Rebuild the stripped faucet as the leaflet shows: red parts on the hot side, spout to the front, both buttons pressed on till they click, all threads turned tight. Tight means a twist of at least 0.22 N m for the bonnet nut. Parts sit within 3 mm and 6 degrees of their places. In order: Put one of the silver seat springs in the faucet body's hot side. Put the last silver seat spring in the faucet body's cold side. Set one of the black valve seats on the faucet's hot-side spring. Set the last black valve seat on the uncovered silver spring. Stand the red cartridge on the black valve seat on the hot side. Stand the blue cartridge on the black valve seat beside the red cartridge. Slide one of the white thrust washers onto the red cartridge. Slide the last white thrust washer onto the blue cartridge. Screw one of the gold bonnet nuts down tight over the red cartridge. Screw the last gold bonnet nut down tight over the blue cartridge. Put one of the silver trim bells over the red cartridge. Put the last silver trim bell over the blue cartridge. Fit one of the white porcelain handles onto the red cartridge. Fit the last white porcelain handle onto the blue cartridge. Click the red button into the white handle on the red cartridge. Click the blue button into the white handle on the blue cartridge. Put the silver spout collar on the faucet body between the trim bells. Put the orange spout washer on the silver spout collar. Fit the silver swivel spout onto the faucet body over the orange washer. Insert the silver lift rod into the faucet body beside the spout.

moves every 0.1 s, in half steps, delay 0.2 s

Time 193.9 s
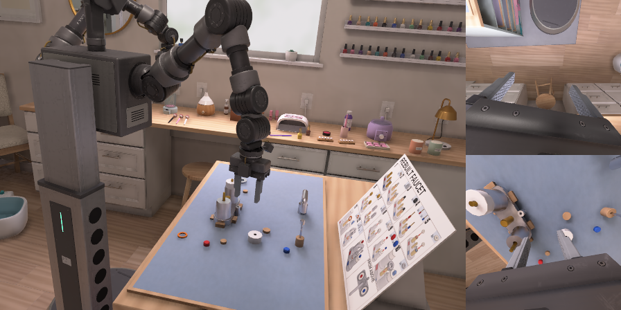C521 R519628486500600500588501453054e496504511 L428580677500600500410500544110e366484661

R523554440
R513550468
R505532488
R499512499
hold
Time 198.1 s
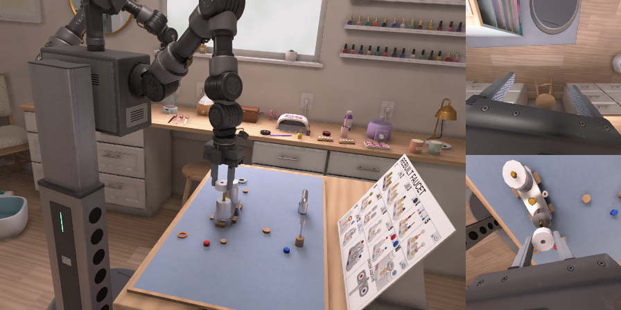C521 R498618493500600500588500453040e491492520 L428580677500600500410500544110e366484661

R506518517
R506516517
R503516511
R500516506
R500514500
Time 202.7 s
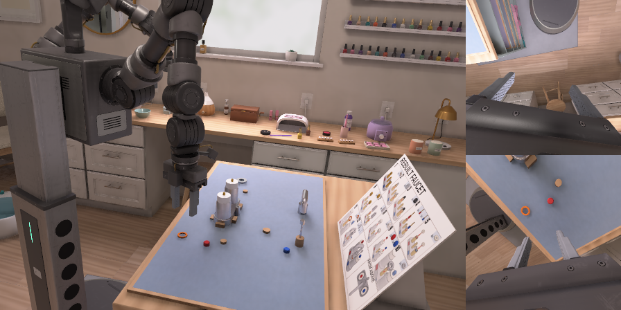C521 R475619458500600499580500441051e471493482 L430580647500600500417500556110e366484639

hold
hold
hold
hold
hold
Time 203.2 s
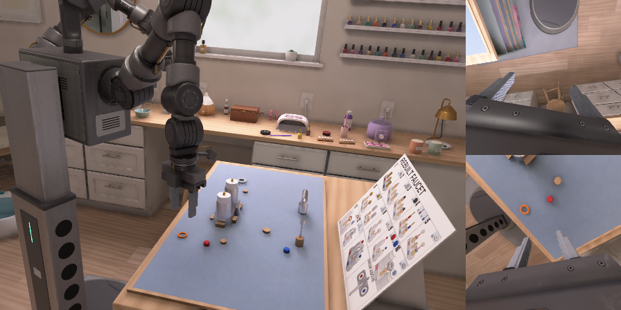C521 R474619458500600500580500440051e470493482 L430580646500600500417500557110e366484639

R509500503500500500497
R523504510
R539532517500502500500
R550568522500502500482
R553588522500502500500
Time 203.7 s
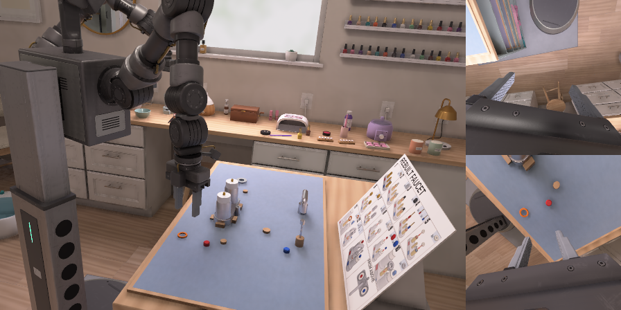C521 R478622459500600500580500440048e474494483 L429580646500600500418500557110e366484639

R549588518500502500500
R533572514501502499500
R516550509
R506524505
R500508503
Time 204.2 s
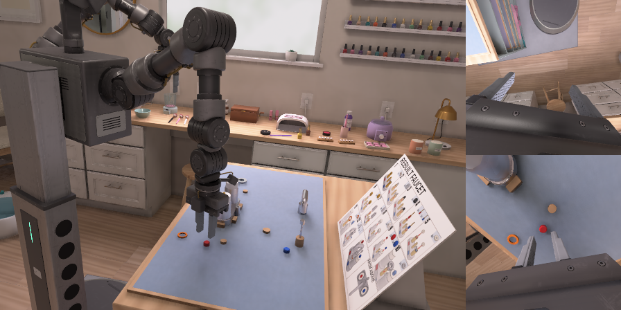C521 R489641464500600501579500439031e486511478 L430580646500600500418500557110e366484639

hold
hold
hold
hold
R500516500
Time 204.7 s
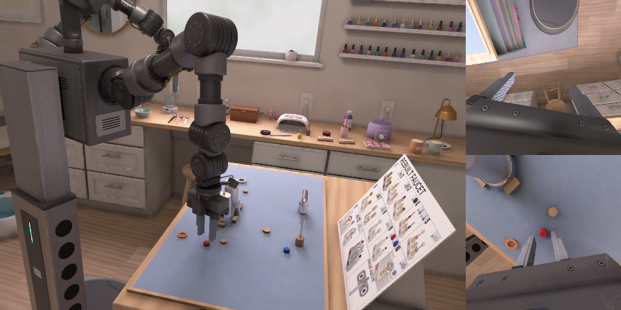C521 R489642464500600500579500439031e486512477 L430580646500600500418500557110e366484639

R500530500
R500530500
R501520499
R500512500
R499508501
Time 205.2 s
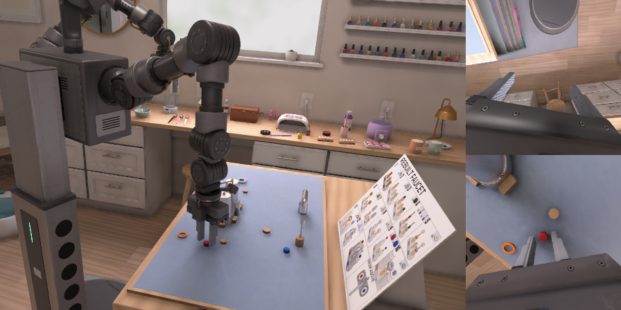C521 R489647464500600500579500439031e488517476 L430580646500600500418500557110e366484639

hold
hold
R501502499500500500477
hold
hold
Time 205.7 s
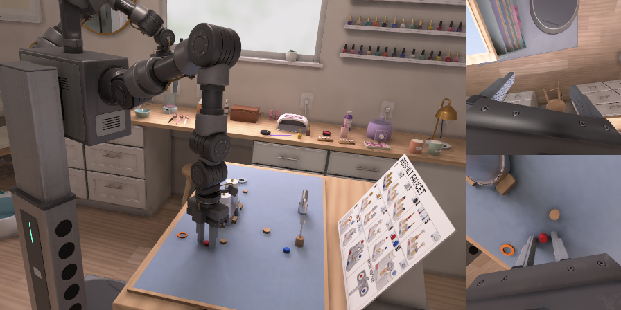C521 R489648464500600500579500439031e489518476 L429580646500600500418500557110e366484639

hold
hold
hold
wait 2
R499480501
R499456501
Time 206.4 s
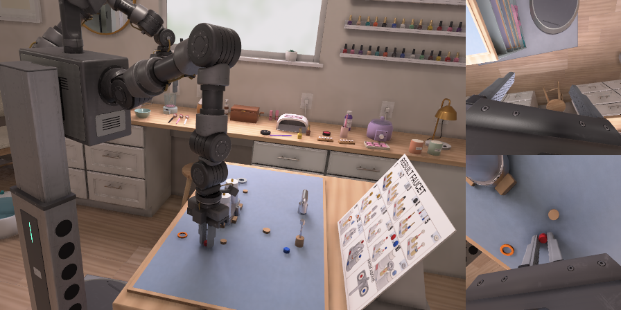C521 R490648464500600500579500439017e489518476 L430580646500600500418500557110e366484639

R500428506
R502412518
R510414542
R517426564
R523450584
